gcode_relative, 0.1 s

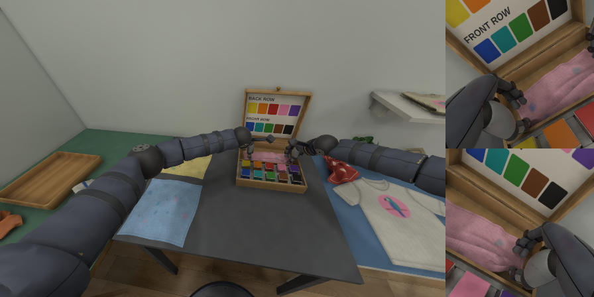R 669 -267 849, 5 16 -99, 100 -1 5, 22, tips 15 28 124, 24 65 125, 6 65 125, -10 40 66, -22 39 59. L 668 -79 862, 3 -16 -99, -99 11 -5, 22, tips 15 -28 124, 23 -66 125, 6 -65 125, -10 -40 66, -21 -39 59. Base. Head 5 42. Camera 134 7 1370, 74 7 -67, 9 -100 0

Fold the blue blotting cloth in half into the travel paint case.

T1 G91 G1 X0.4 Y-0.2 Z6.2 A0.0 B0.0 C0.0 S23.4
T1 M100 (index) 0.0 1.2 0.0
T2 G91 G1 X0.4 Y-0.1 Z5.3 A0.0 B0.0 C0.0 S23.4
